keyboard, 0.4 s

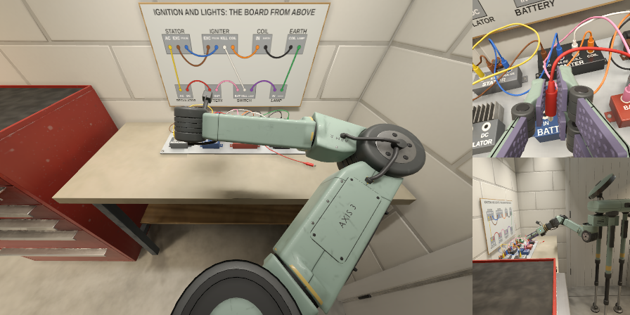R -95 294 512, 0 47 88, 97 21 -12, 10. Base. Head 0 43. Camera 439, 0 68 73, 100 0 0

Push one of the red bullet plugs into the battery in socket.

> a21 f18 w24 i9 q4 l10 x2
